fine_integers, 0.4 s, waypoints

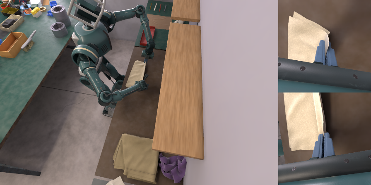R 424 -142 818, -15 53 -83, 98 0 -18, 2. L 423 142 820, -18 -5 -98, 98 0 -18, 2. Base. Camera 548 -892 1929, -9 52 -85, 98 18 0
42434,-14178,81792,-18862,-17906,-3598,229,42346,14198,82045,-21430,-21554,2504,242,0,0,0

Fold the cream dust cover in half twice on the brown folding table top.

45246,-14218,80331,-18919,-18275,-4121,363,45167,14177,80275,-21726,-21805,1965,366,0,-8,-1
